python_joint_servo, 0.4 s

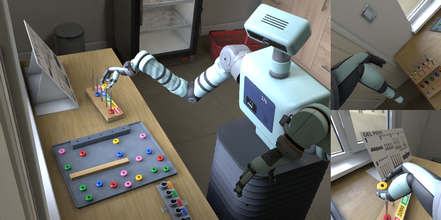R joints 21 29 27 114 41 -96 102, 535 -473 174, 67 25 -71, 35 -94 0, 11, tips 13 23 104, 13 55 105, 6 37 53. L joints 5 104 45 111 134 -108 66, 404 389 426, 0 0 -100, -100 0 0, 81, tips 13 10 103, 18 -89 104, 3 -90 105. Torso joints 208. Base. Camera 889 870 1137, -34 -71 -62, -92 39 6
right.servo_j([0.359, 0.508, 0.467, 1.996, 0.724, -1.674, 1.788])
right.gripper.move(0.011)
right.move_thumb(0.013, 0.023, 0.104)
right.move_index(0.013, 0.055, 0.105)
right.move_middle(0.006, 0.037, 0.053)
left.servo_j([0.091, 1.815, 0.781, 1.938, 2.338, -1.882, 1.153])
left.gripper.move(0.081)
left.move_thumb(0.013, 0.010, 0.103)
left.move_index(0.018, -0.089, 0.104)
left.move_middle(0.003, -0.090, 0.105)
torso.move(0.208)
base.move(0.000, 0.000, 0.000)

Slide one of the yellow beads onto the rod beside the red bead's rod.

right.servo_j([0.333, 0.519, 0.530, 1.975, 0.700, -1.665, 1.800])
right.gripper.move(0.000)
right.move_thumb(0.014, 0.031, 0.102)
right.move_index(0.014, 0.047, 0.103)
left.servo_j([0.091, 1.817, 0.781, 1.937, 2.339, -1.882, 1.153])
